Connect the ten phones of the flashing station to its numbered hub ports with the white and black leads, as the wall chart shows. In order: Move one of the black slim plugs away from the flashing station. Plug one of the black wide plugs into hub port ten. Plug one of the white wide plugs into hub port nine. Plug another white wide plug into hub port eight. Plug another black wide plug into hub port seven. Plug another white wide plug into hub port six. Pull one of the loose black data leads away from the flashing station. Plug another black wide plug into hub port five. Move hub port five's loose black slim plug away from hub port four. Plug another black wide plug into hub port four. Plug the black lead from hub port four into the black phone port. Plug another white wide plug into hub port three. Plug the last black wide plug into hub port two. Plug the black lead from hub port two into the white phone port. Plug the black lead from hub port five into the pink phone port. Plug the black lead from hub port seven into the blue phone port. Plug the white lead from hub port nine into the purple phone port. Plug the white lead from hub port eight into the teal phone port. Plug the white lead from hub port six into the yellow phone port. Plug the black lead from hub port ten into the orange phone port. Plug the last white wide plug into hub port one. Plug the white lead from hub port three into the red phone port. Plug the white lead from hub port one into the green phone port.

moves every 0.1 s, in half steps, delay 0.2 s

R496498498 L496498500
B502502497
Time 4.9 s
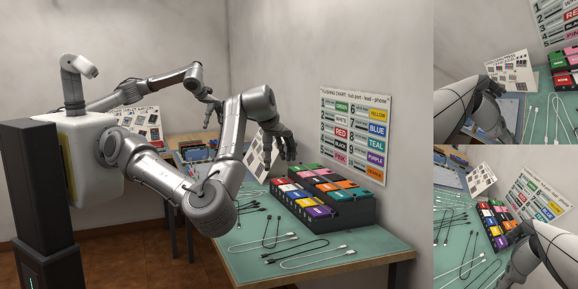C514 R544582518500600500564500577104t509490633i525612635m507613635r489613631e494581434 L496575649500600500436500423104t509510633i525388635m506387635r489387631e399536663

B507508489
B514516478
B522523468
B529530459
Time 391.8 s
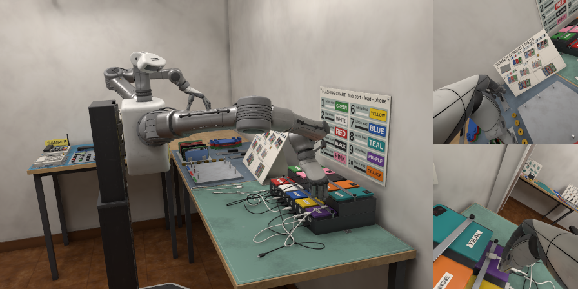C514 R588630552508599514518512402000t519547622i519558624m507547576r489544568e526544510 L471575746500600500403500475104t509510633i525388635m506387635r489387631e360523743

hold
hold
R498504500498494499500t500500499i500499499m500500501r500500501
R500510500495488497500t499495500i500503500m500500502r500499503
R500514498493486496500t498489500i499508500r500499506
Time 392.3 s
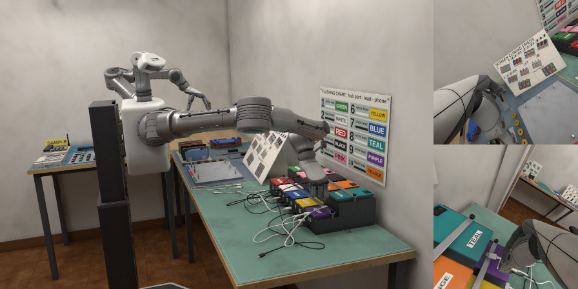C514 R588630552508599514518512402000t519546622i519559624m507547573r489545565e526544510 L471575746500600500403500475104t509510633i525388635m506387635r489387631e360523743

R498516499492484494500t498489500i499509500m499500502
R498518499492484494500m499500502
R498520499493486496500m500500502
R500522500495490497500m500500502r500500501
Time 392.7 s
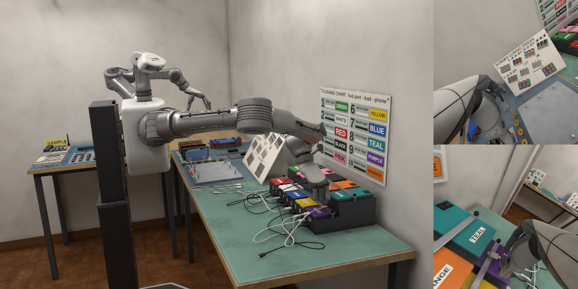C514 R588633552510599510528507404003t517537622i519566624m507547575r489543570e527545511 L471575746500600500403500475104t509510633i525388635m506387635r489387631e360523743

R498522500m500500502
R498520499500500498500m500500502
R498516499m500500502
R498508499m500500502
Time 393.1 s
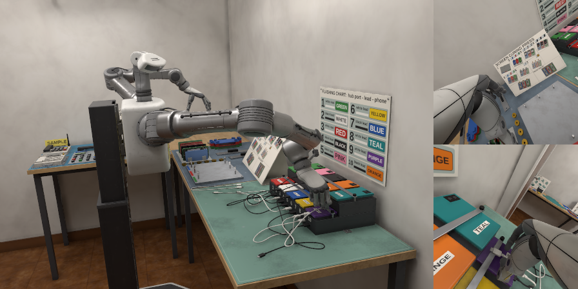C514 R588637552511599507535503406008t517534622i518569624m507547577r489543571e528547511 L471575746500600500403500475104t509510633i525388635m506387635r489387631e360523743

hold
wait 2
Rt501504501i500498501
hold
Rt501504501i500498501
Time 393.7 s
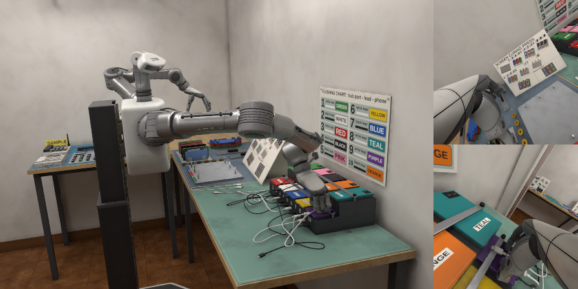C514 R588640551512599507535502406008t517534622i518568623m507547580r489544571e528548512 L471575746500600500403500475104t509510633i525388635m506387635r489387631e360523743

Rt501505500i500497501
Rt501506500
Rt501506499i500497500
Rt501505500i500496500
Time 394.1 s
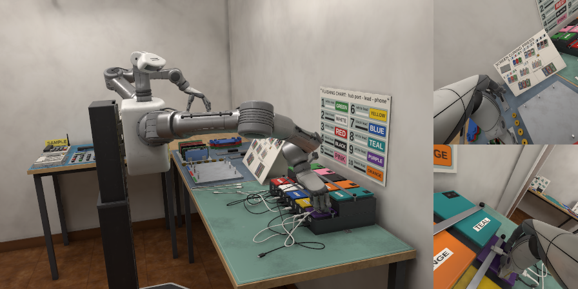C514 R588640551512599507535502406002t518539623i519566624m507547580r489544571e528548512 L471575746500600500403500475104t509510633i525388635m506387635r489387631e360523743

Ri500496500
Rt500501500i500501500
Rt501505498i501496498m500500499r500500499
Rt501508497i501493497m500500497r500500497
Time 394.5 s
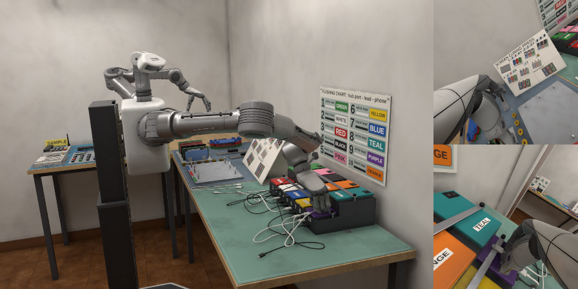C514 R588640551512599507535502406000t519544623i519563624m507547580r489544571e528548512 L471575746500600500403500475104t509510633i525388635m506387635r489387631e360523743

Rt501509497i501491497
Rt501508497m500500496r500500497
Rt501508497m500500497r500500497
Rt501508497m500500497r500500497
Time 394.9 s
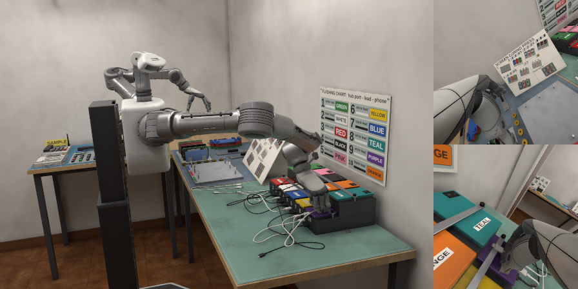C514 R588640551512599507535502406000t519545622i519563623m507547578r489544570e528548512 L471575746500600500403500475104t509510633i525388635m506387635r489387631e360523743

Rt501508497m500500497r500500497
hold
Rt501508497m500500497r500501497
hold
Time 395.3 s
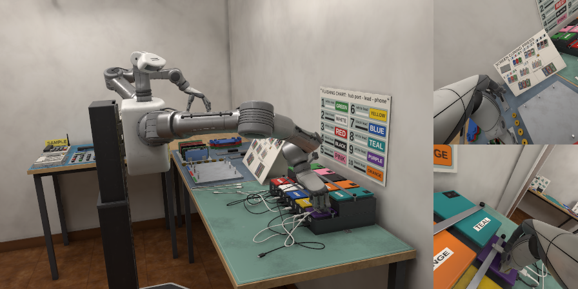C514 R588640551512599507535502406000t519545622i519562623m507547574r489544566e528548512 L471575746500600500403500475104t509510633i525388635m506387635r489387631e360523743

R500494498t501508497m500500497r500501497
R500486498
R498478500502506501500
R494476501503516503500t501508496m500501498r500501499
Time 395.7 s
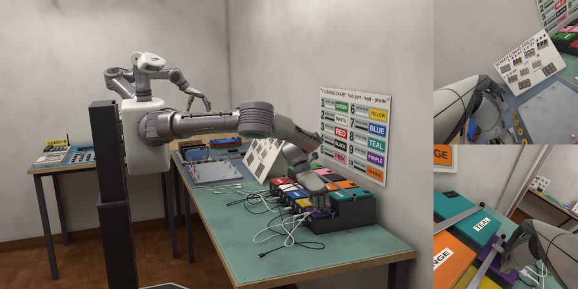C514 R588640551512599507535502406000t519545623i519562623m507547571r489545563e528548511 L471575746500600500403500475104t509510633i525388635m506387635r489387631e360523743

R494474499503522503500
R496472501503522503500
R498472500503516503500
R500474500500508502500
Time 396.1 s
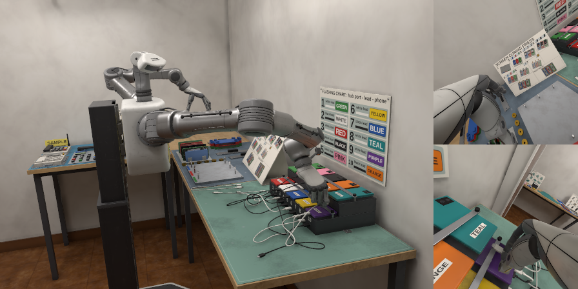C514 R588635551511599508525505403000t519546622i519562623m507548568r489546561e528546512 L471575746500600500403500475104t509510633i525388635m506387635r489387631e360523743

R500482500
hold
hold
hold
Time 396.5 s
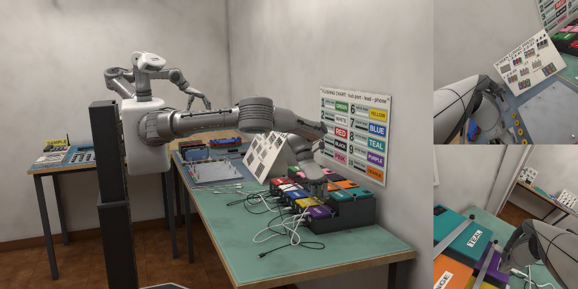C514 R588630552510599508518506402000t519546622i519562623m507548568r489546561e528544512 L471575746500600500403500475104t509510633i525388635m506387635r489387631e360523743

hold
R502500501497492507500
R507500504496484511500
R507500504497488507500
R505498503
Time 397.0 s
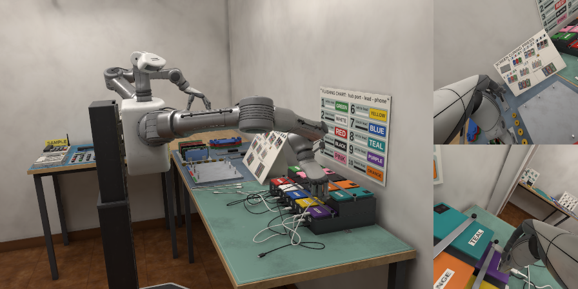C514 R588630552507600507522505403000t519546622i519562623m507548568r489546561e528544513 L471575746500600500403500475104t509510633i525388635m506387635r489387631e360523743

R504498501
R506498501
R508498500
R509498502t501507497m500501500r500501499
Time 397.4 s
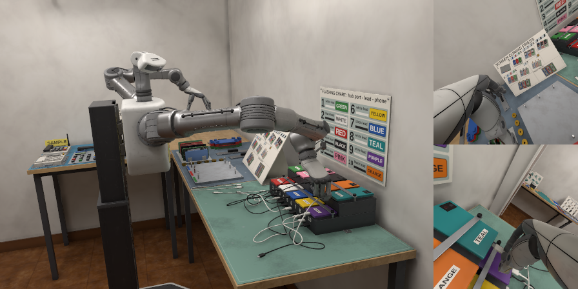C514 R590630553504600506525505403000t519546622i519562623m507548568r489546561e529545514 L471575746500600500403500475104t509510633i525388635m506387635r489387631e360523743

Rt501508497
Rt501508497
Rt501509497
Rt501509497
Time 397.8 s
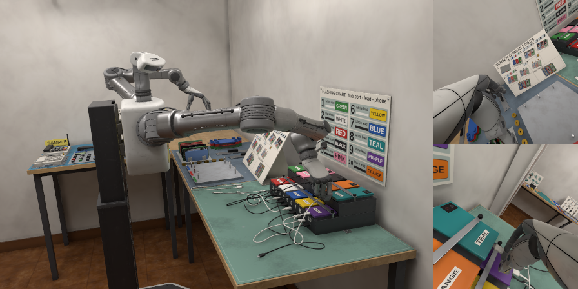C514 R590630553504600506525505403000t519545622i519562624m507549568r489547560e530545515 L470575746500600500403500475104t509510633i525388635m506387635r489387631e360523743

hold
hold
R511498502
R515498503
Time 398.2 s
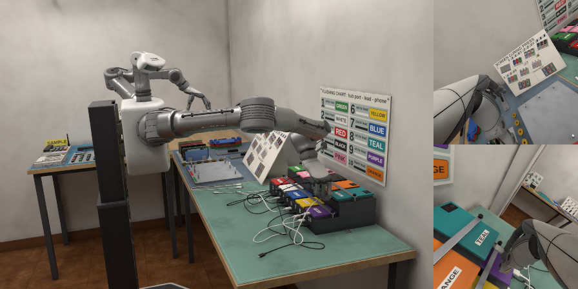C514 R590630553504600506525505403000t519546623i519562624m507549568r489547560e530545515 L470575746500600500403500475104t509510633i525388635m506387635r489387631e360523744

R517498502
R515500503
hold
hold
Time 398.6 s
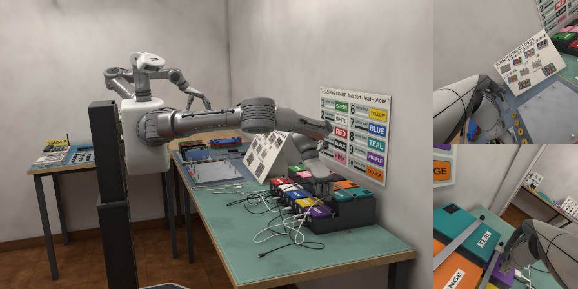C514 R592630553504600506525505403000t519545623i519562624m507549568r489547560e531545516 L470575746500600500403500475104t509510633i525388635m506387635r489387631e360523744

R506498501
R500498498
R495498497
R493498497
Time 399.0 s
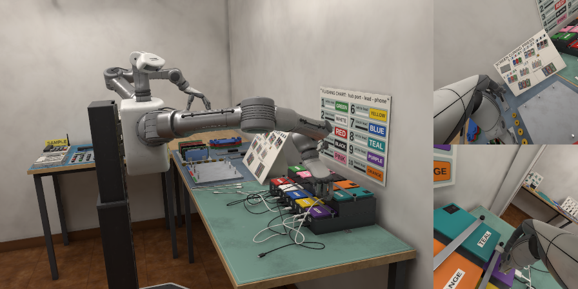C514 R592630553505600506525505403000t519545623i519562624m507549568r489547560e531545516 L470575746500600500403500475104t509510633i525388635m506387635r489387631e360523744

R493498497
Rt501507497
Rt501505498i501495498r500500501
Ri501494498m500500501
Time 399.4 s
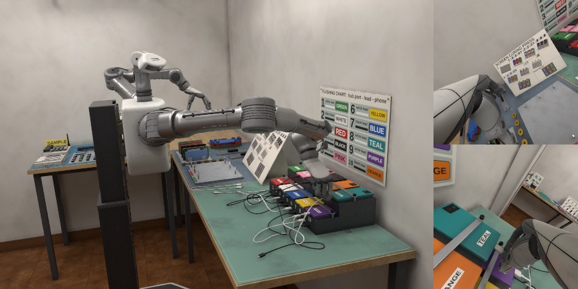C514 R591630553505600506525505403000t519546623i519562624m507549568r489547560e530545515 L471575746500600500403500475104t509510633i525388635m506387635r489387631e360523743

Rt501507497i501493497
Ri501492497
hold
Rt500503498i501495498m500500502r500499502
Rt499495499i500501499m500500505r500497507
Rt498489500i499505500m500499506r500498507
Rt498489500i499505500m500499509r500499506
Rr500499505
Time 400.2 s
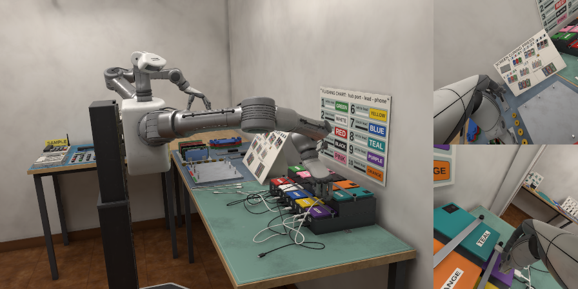C514 R591630553505600506525505403000t519545623i519562624m507549569r489546562e530545515 L471575746500600500403500475104t509510633i525388635m506387635r489387631e360523743

Rt500497500m500499504
Rm500500502
Rt500501500
hold
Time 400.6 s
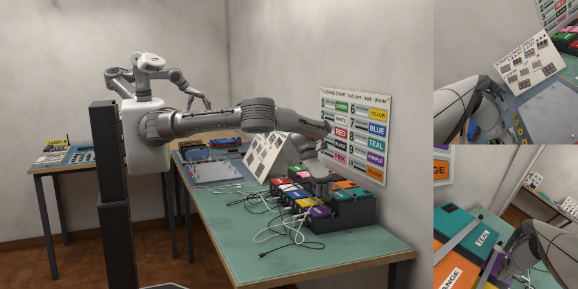C514 R591630553505600506525505403007t517534623i518567624m507547579r489543570e530545515 L471575746500600500403500475104t509510633i525388635m506387635r489387631e360523743

R498496499
R498490499
R497480503500504500500
R487470515500520500500e509484520
R476464530500542500500
